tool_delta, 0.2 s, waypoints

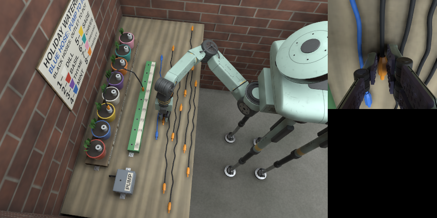R -3 1106 518, -1 99 -14, 100 0 -9, 14. Base. Camera 1131, 0 89 45, 100 0 0

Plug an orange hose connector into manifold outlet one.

R499500487499507488487 B500500500
